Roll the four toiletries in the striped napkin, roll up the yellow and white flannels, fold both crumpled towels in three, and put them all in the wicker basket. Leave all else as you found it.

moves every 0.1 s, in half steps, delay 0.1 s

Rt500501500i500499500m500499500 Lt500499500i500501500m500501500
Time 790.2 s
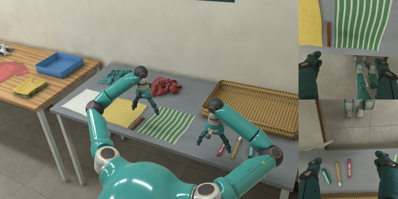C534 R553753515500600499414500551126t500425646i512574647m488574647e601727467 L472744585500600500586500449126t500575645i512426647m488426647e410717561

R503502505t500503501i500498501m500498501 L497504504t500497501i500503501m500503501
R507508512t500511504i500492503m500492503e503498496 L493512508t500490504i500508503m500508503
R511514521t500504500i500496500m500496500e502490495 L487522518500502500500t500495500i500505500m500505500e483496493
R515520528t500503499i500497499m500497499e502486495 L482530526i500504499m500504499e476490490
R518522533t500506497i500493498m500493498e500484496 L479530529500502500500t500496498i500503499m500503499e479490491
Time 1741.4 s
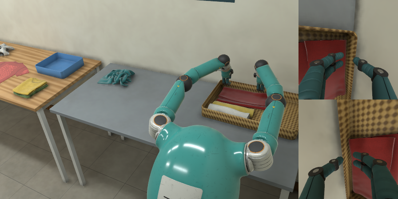C534 R651760645527586544456552426023t500479646i512519647m488520647e632719545 L606760671527586544544448573023t500521646i512481647m488480647e528718605

R498492492496500502500e503488496 L496492493498500501500
R498492492e501488497 L496492493496500502500
R494492494498500501500e501490497 L494492494
R496494493498500501500 L496494493498500501500
R496490493498500501500 L494490494498500501500
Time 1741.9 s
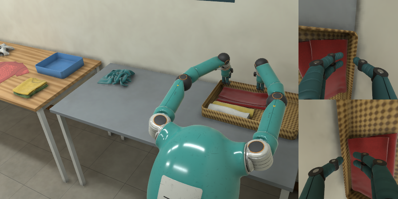C534 R650758643526587543456550425023t500479646i512519647m488520647e633717544 L605758669526587542545450574023t500521646i512480647m488480647e527717605

R496490493496500502500 L496490493
R493492492 L496494493496500502500
R494492494498500501500 L496492493
R498492492498500501500 L495492491
R496492493t500499500i500501500m500501500 L495492491498500501500t500501500i500499500m500499500
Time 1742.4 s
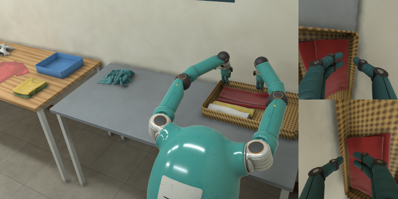C534 R649756642525588541455548424023t500479646i512519647m488520647e633715543 L604755667525588541545452575023t500521646i512480647m488480647e525715606

R494492494496500502500 L496492493496500502500
R496494493 L496492493
R495494491 L496492493498500501500
R495492491498500501500 L494492494498500501500
R494492494496500502500 L496492493496500502500
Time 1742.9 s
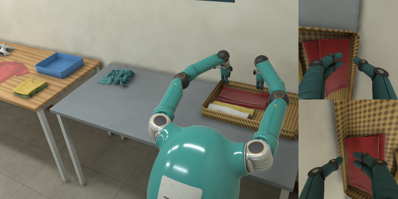C534 R647754639524589539455546424025t500479646i512520647m488520647e634714542 L603753665524589539546454576025t500522646i512479647m488480647e524713606

R496492493 L496492493
R496492493498500501500 L496492493498500501500
R496492493498500501500 L494492494498500501500
R496492493496500502500 L496492493496500502500
R496492493t500499500i500501500 L496492493
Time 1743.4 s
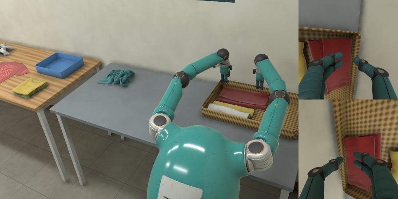C534 R646752638523590537454544423025t500479646i512520647m488520647e634713542 L601751663523590537546456577025t500522646i512479647m488480647e524712605

R496492493499500503500 L497492490498500501500
R495492491499500503500 L495492491498500501500
R493492492496500502500 L496492493498500501500
R494492494 L496492493496500502500
R497494495 L495494496
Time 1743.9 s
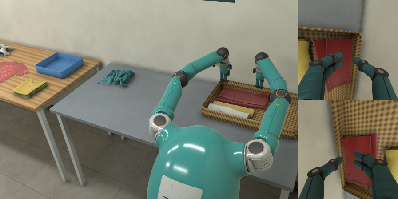C534 R645749636521591535453541422026t500478646i512521647m488520647e634711541 L600749661522591536547458578025t500522646i512479647m488480647e523711605

hold
L500500500
hold
hold
hold
L496514497496500505500
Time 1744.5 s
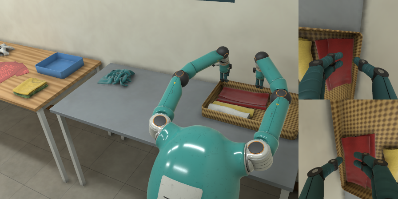C534 R645749635521591535453541422026t500478646i512521647m488520647e635711541 L600748661521591535547459578025t500522646i512479647m488480647e523710605

L490530494490500507500
L485550492482498510500
L481562490475498513500
L480568488475498516500
R500500500 L480566488476500515500
